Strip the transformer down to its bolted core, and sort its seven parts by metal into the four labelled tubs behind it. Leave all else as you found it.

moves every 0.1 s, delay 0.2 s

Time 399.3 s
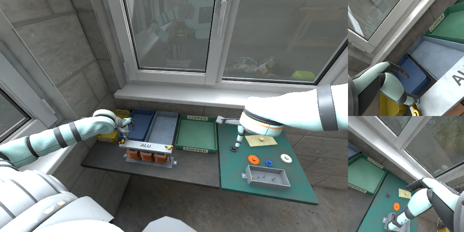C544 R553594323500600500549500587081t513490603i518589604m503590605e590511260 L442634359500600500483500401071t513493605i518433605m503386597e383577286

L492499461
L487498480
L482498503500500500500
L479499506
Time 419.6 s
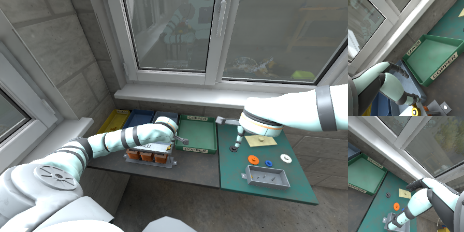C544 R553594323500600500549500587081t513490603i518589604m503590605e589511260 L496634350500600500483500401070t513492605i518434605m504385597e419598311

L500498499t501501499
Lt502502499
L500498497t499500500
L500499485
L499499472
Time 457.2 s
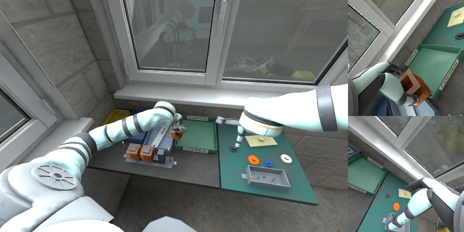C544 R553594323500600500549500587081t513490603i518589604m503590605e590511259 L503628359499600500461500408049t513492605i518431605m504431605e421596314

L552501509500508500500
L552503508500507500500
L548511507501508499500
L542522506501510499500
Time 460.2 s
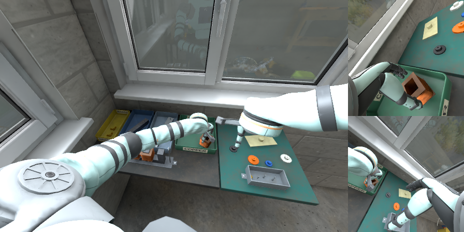C544 R553594323500600500549500587081t513490603i518589604m503590605e589511260 L540650367500600500438500422069t513502605i518420606m503420606e458600318

L466469489500490500500
L456481485500491500500
L451490484499493501500
L450495484499493501500
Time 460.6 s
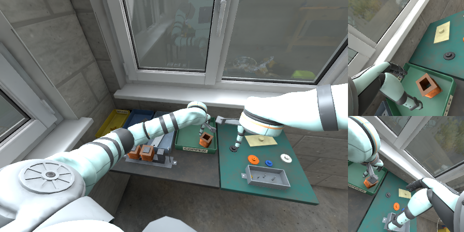C544 R553594323500600500549500587081t513490603i518589604m503590605e589510260 L531633364501600501449501414070t513502605i518419606m503420606e449599320

L450498484500493501500
L450498484500492501500e456496486
L451498484499492500500
L451498484499492500500
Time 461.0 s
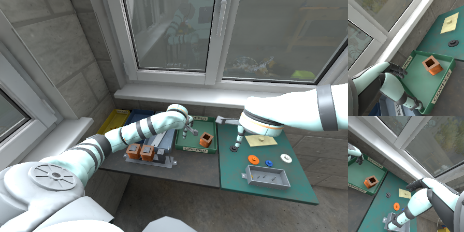C544 R553594323500600500549500587081t513490603i518589604m503590605e590511260 L510630357500600501459501409070t513502605i518419606m503420606e430600314

L450498484499492501500
L450498484500493501500
L450500484500492501500
L450502484499492501500
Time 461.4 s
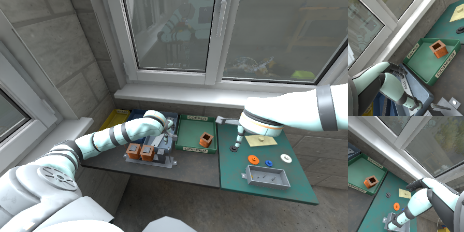C544 R553594323500600500549500587081t513490603i518589604m503590605e590511260 L488630351501600500470501404070t513502605i518419606m503420606e410596306

L459513486499493501500
L472530490500495501500
L484537494
L494535497
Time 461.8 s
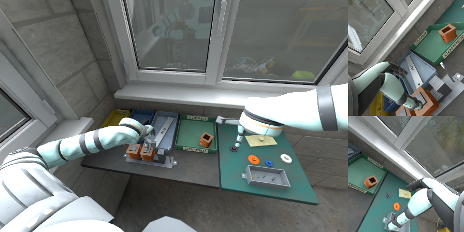C544 R553594323500600500549500587081t513490603i518589604m503590605e590511260 L468632345500600500481500402070t513502605i518419606m503420606e394589294

L499527499
L500518499
L500510499
hold
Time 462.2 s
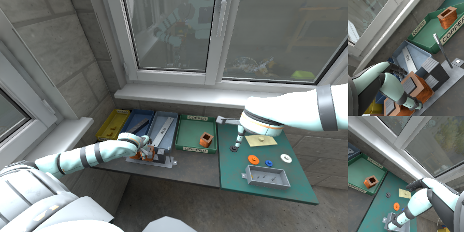C544 R553594323500600500549500587081t513490603i518589604m503590605e590511260 L463648344500600500483500401070t513502605i518419606m503420606e393594287

hold
hold
L501498499t500497500i499502500m500503500
Lt500496500i499504500m500504500
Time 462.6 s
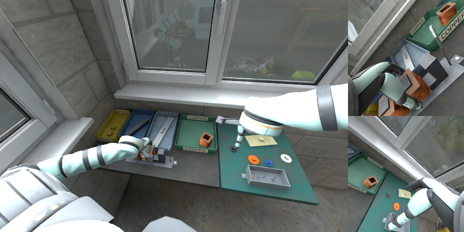C544 R553594323500600500549500587081t513490603i518589604m503590605e590511260 L463651344500600500483500401070t513502605i518419606m503420606e394596286

Lt500496500
Lt500496500i500504500m500504500
Lt500496500i500504500m500505500
Lt500496500
Lt500496500i500504500m500505500
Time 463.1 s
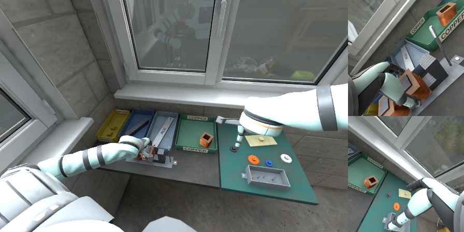C544 R553594323500600500549500587081t513490603i518589604m503590605e590511260 L463651344500600500483500401061t513497605i517424606m503425606e394596286

Lt500496500i500503500m500505500
Lt500499500i500504500m500505500
Lt500501500i500504500m500500499
Li500504500
Li501500500
Lt500486499i500507499m500506499
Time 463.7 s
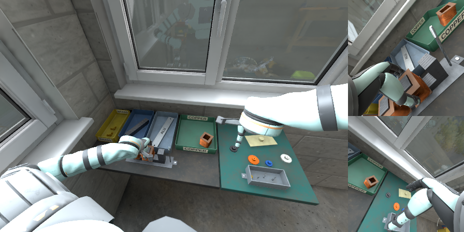C544 R553594323500600500549500587081t513490603i518589604m503590605e590511260 L463651344500600500483500401053t513496605i517430606m503430605e394596286

Lt501473497i500514498m500510499
L500496498t502465493i499521496m500513498
L500490498
L501481499t503466492i499522496m500514497
L501469499
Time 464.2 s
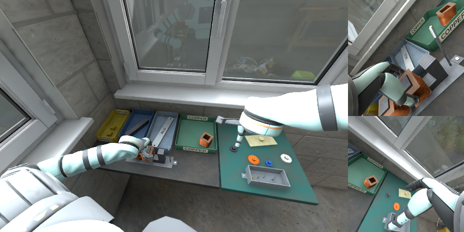C544 R553594323500600500549500587081t513490603i518589604m503590605e590511260 L463651343500600500483500401049t513493605i518431605m503431605e394596286

L501458499e493480512
L501451499500503500500e491471515
L505451501500506500500e494471518
L520462509500507500500e509487526
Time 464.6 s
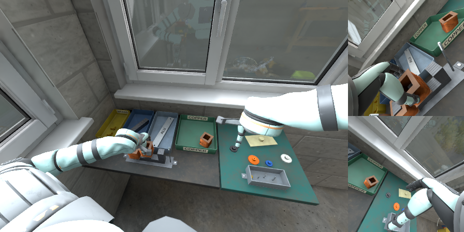C544 R553594323500600500549500587081t513490603i518589604m503590605e590511260 L464639343500600500483500401049t514492605i517431605m503431605e391590289

L535476517500508500500e525503534
L543488521500508500500
L545497523500507500500t501467492
L545500522501507500500
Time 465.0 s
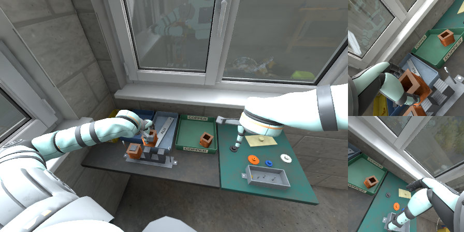C544 R554594323500600500549500587081t513490603i518589604m503590605e590511260 L472623348500600500473500404049t514492605i517431605m503431605e395584301

L545500521501508499500
L545499521501508499500
L546499522501507499500
L546500522500507500500
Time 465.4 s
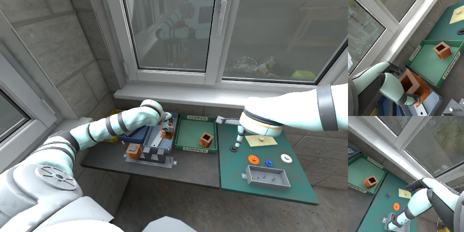C544 R553594323500600500549500587081t513490603i518589604m503590605e590511259 L491624358500600500462500408049t514493605i517431605m503431605e413591312

L546501522500507500500
L545504522501507499500t500467492m501513497
L542510520501507499500
L534522516501508499500
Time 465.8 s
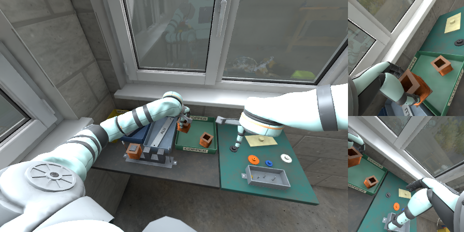C544 R553594323500600500549500587081t513490603i518589604m503590605e589511259 L512625369499600499452499412049t514493605i517431605m503431605e433593321

L524533511501510499500
L511542505501508499500
L502546500501505499500
L499540498501503500500
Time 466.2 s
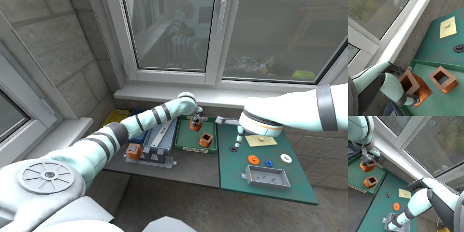C544 R553594323500600500549500587081t513490603i518589604m503590605e589510259 L527635376500600499441499419049t512493605i517432605m503431605e447594323

L499531498
L499522498
L499514498
L499505498
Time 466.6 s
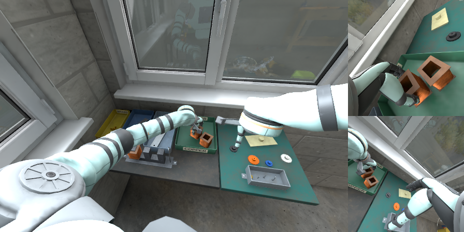C544 R553594323500600500549500587081t513490603i518589604m503590605e589510259 L528653377500600500437500423049t512493604i517432605m503431605e451599319

hold
hold
hold
hold
